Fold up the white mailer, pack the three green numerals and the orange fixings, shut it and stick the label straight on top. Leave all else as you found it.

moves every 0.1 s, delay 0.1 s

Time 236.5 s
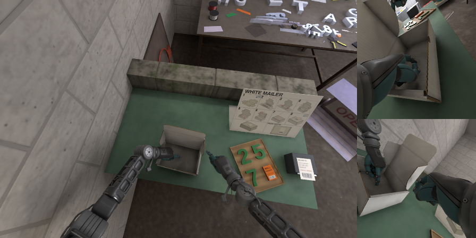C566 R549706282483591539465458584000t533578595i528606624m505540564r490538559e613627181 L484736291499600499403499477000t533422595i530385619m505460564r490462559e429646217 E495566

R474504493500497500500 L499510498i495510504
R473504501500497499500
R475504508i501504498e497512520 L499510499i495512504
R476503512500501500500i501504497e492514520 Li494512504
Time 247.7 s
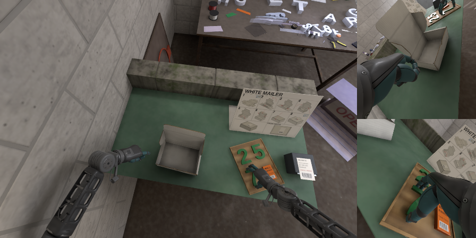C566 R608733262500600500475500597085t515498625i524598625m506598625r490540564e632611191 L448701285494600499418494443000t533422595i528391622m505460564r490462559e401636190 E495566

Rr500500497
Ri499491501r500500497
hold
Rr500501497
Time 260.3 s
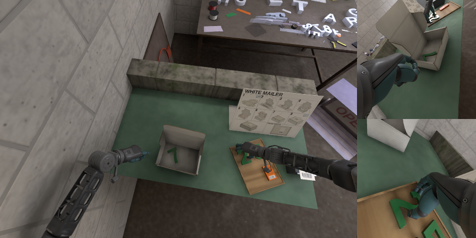C566 R598733298500600500422500563054t515509625i524579625m506578626r490541566e629603249 L448701285494600499418494443000t533422595i528391622m505460564r490462559e401636190 E495566

Rm500494498r500500497
Rt501515498i499491499m500492498r500500497
Rr500500497
Rr500500497
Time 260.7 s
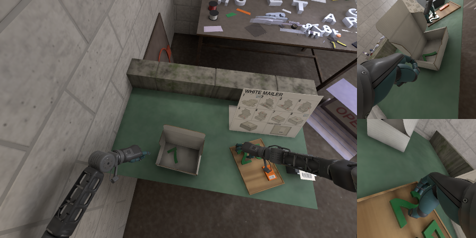C566 R598733298500600500422500563052t515511624i524578625m506578625r490541561e629603249 L448701285494600499418494443000t533422595i528391622m505460564r490462559e401636190 E495566

Rr500500497
hold
R499493500r500501497
R497481499
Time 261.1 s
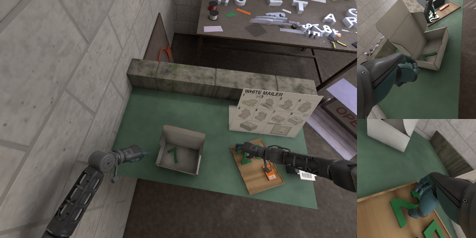C566 R598732298500600500422500563052t515511624i524578625m506578625r490541558e630602249 L448701285494600499418494443000t533422595i528391622m505460564r490462559e401636190 E495566

R492472496500502500500
R485471491500505501500t501516499r500501499
R478477487500506501500
R477484486500506500500
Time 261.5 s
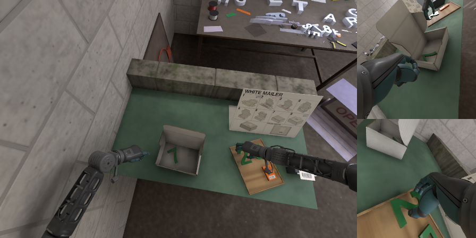C566 R592721294500600500426500567052t515511624i524578625m506578625r490542556e636595242 L448701285494600499418494443000t533422595i528391622m505460564r490462559e401636190 E495566

R478489487500506500500
R479490487500506500500
R478491487500505500500
R476490486500506500500e502511473
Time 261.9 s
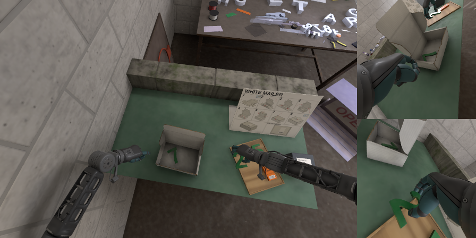C566 R584717289500600500431500572052t515511624i524578625m506578625r490542556e639597233 L448701285494600499418494443000t533422595i528391622m505460564r490462559e401636190 E495566

R473490486501507501500e501510476
R469490483501507501500e499512476
R462490479500508500500e495519473
R456491475500509500500e491523472
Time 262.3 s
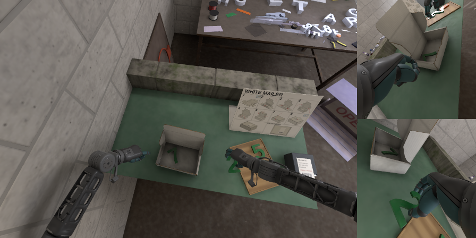C566 R571712281500600500440500580052t515511625i524578625m506578625r490542556e639603220 L448701285494600499418494443000t533422595i528391622m505460564r490462559e401636190 E495566

R454493473500509500500
R454493473501509500500
R454494473500508500500
R453495475500508500500
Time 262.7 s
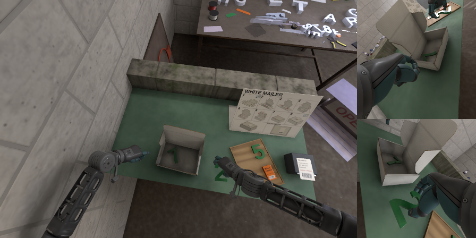C566 R552709270500600500451500587052t515511625i524578625m506578625r490542556e632615209 L448701284494600499418494443000t533422595i528391622m505460564r490462559e401636190 E495566

R453496483500508500500
R452497492500507500500
R451498503500506500500
R451499513501506500500e458535503
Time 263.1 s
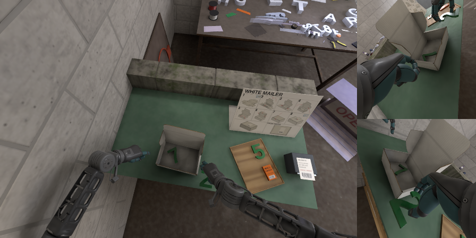C566 R532708266500600500461500592052t515511625i524578625m506578625r490542556e618629203 L448701285494600499418494443000t533422595i528391622m505460564r490462559e401636190 E495566

R451499518501505500500
R455500522500504500500
R463502526500504500500
R475504530500503500500
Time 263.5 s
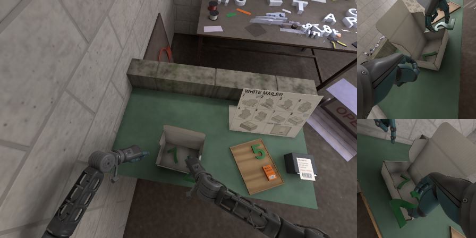C566 R514708275500600500467500594052t515511625i524578625m506578625r490542556e600641207 L448701285494600499418494443000t533422595i528391622m505460564r490462559e401636190 E495566

R490506534500502500500
R500510535
R505517530
R504524521e494502515
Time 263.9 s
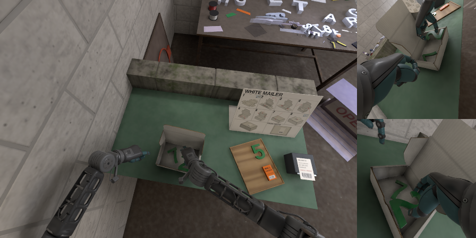C566 R512711287500600500469500595052t515511625i524578625m506578625r490542556e595644213 L448701285494600499418494443000t533422595i528391622m505460564r490462559e401636190 E495566

R504532511e493502509
R502536505e489503504
R500538500t502516498m500493499r500501500e486504501
R500533499e487504501
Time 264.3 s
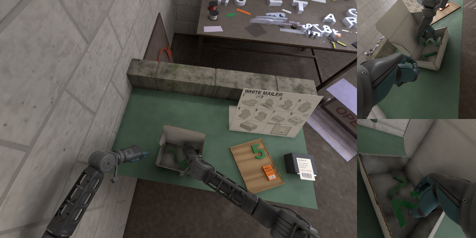C566 R513725292500600500469500595052t515511625i524578625m506578625r490543556e591645218 L448701284494600499418494443000t533422595i528391622m505460564r490462559e401636190 E495566

R500519500
hold
hold
hold
R501501499
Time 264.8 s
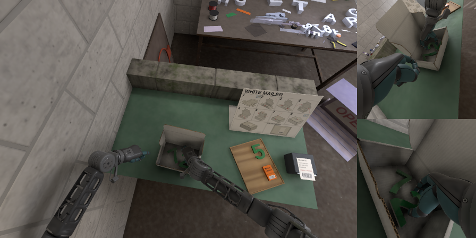C566 R513732292500600500469500595052t516512624i524578625m506578625r490543556e587646218 L448701285494600499418494443000t533422595i528391622m505460564r490462559e401636190 E495566

R500503500
R500504500
R500504500
R500505500
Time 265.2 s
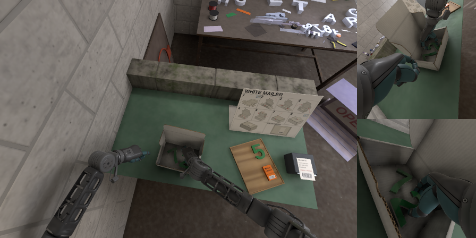C566 R513733292500600500469500595052t516512624i524578625m506578625r490543556e587646218 L448701285494600499418494443000t533422595i528391622m505460564r490462559e401636190 E495566

R500500500
hold
hold
hold
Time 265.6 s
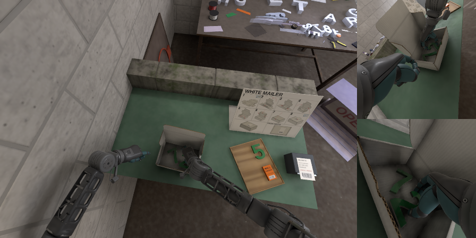C566 R513733292500600500469500595052t516511624i524578625m506577625r490543556e587646218 L448701285494600499418494443000t533422595i528391622m505460564r490462559e401636190 E495566

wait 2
R500499500t500514499i499493499m500494499
R500497500t500506500i500497500m500497500
R500493500t500499500i500501500m500501500
R500487500t500498500i500503500m500503500
R500477500t500496500i500505500m500505500
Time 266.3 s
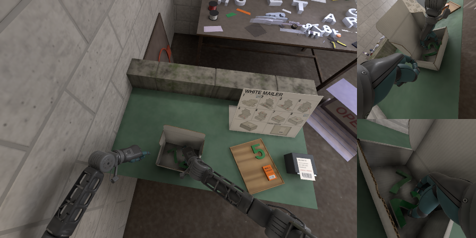C566 R513730292500600500469500595056t516509624i524580625m506579626r490543556e588645218 L448701285494600499418494443000t533422595i528391622m505460564r490462559e401636190 E495566

R500467499t500488500i500513500m500515500r500499503
R499461493t500492500m500512500r500498506
R497461486r500497507
R496468475r500498506e512496486
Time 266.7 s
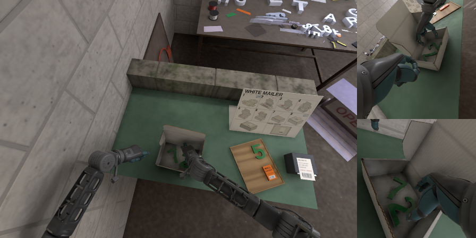C566 R512715289500600500469500595077t516500624i524592626m506592626r490541562e593644215 L448701285494600499418494443000t533422595i528391622m505460564r490462559e401636190 E495566

R497477467500501500500t499501500e511496480
R506486463500503500500r500500502e514494475
R517492464500506500500
R532496471500508500500
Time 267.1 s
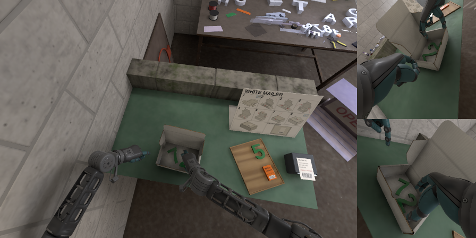C566 R515708275500600500473500596077t515501624i524593626m506593626r490540565e599641205 L448701285494600499418494443000t533422595i528391622m505460564r490462559e401636190 E495566

R542499476500509500500
R548500480500510500500
R550501482500509500500
R550502487500507500500e534473488
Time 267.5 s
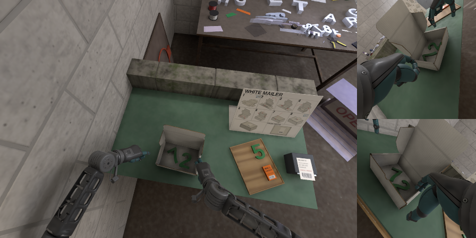C566 R534708266500600500486499599077t515501624i524593626m506593626r490540566e612632194 L448701284494600499418494443000t533422595i528391622m505460564r490462559e401636190 E495566

R551503492500504500500e535470496
R552504498e535468502
R553505501499499499500
R553506504499498499500
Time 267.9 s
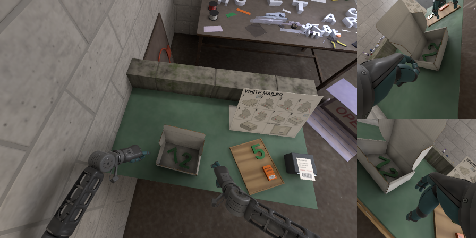C566 R555709264500600500489500599077t515501624i524593626m506593626r490540566e626619194 L448701284494600499418494443000t533422595i528391622m505460564r490462559e401636190 E495566

R553506504500497500500
R554506503500497500500
R554505504500497500500
R553505505500497500500e518470511
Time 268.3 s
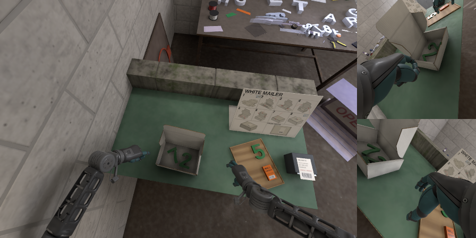C566 R577712266500600500485500599077t515501624i524593626m506593626r490540566e637605198 L448701285494600499418494443000t533422595i528391622m505460564r490462559e401636190 E495566

R552505504500497500500e515472510
R553506504500498500500
R553506504500498500500
R552506503500497500500
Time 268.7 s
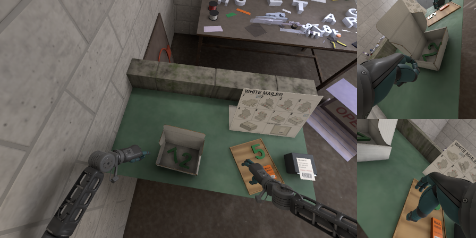C566 R599714267499600500481500598077t515501624i524593626m506593626r490540566e642596200 L448701285494600499418494443000t533422595i528391622m505460564r490462559e401636190 E495566

R553505504500497499500
R553506504500497500500
R553506504500497500500
R552506504
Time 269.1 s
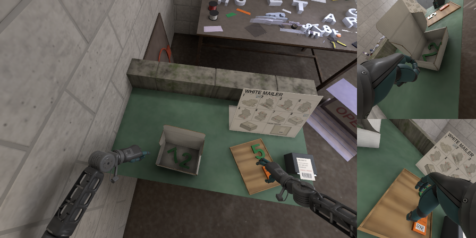C566 R621717269499600500476500597077t515501624i524593626m506593626r490540566e641595196 L448701285494600499418494443000t533422595i528391622m505460564r490462559e401636190 E495566

R549505504500498499500
R531503503
R512501501
R501500500500500500500
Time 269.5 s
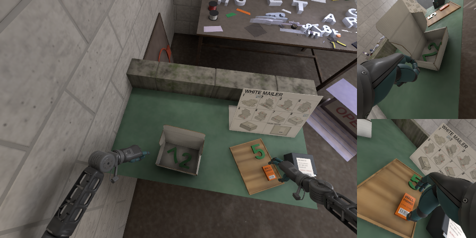C566 R635718270500600500474500597077t515501624i524593626m506593626r490540566e640598194 L448701285494600499418494443000t533422595i528391622m505460564r490462559e401636190 E495566

hold
hold
R499513501500504500500t500494500i500506500m500506500
R499526501500508500500t500491500i500508500m500509500
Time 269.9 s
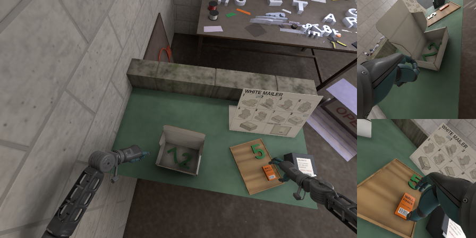C566 R635720270500600500476500597080t515499625i524595626m506594626r490540566e639599194 L448701285494600499418494443000t533422595i528391622m505460564r490462559e401636190 E495566

R498532501500508500500
R499529501500505499500
R500518501
R500507500500501500500
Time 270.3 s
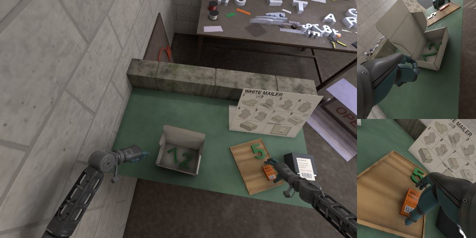C566 R634731270500600500484500599094t515492624i524601625m506601626r490540566e634610195 L447701285494600499418494443000t533422595i528391622m505460564r490462559e401636190 E495566

hold
hold
hold
R500502500
R500504500
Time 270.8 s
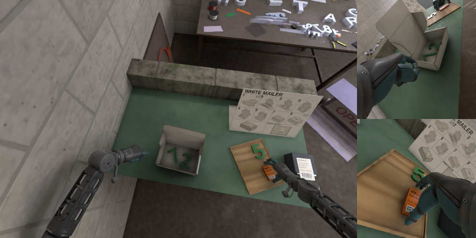C566 R634731270500600500484500599094t515492624i524601625m506601626r490540566e633610195 L448701285494600499418494443000t533422595i528391622m505460564r490462559e401636190 E495566

R500505500
R500505500
R500505500
R500500500
